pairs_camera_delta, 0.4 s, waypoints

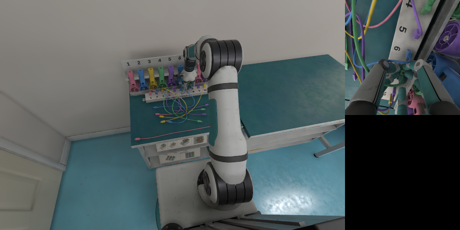R 99 -189 976, 0 57 82, 43 -75 51, 10, tips 0 -13 144, 14 -6 145, 7 9 143, -9 11 145, -11 -5 143. Base. Head -10 56. Camera 756, 0 -56 -83

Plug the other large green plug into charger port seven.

position x=+0 y=-8 z=-11 rotation rx=+0.1 ry=+0.0 rz=+0.0 grip=+22 thumb thumb_x=+0 thumb_y=-11 thumb_z=+3 index index_x=+10 index_y=-2 index_z=+1 middle middle_x=+7 middle_y=+10 middle_z=+4 ring ring_x=-5 ring_y=+9 ring_z=+2 little little_x=-12 little_y=-3 little_z=+3 | base forward=+0 left=+0 turn_left=+0.0
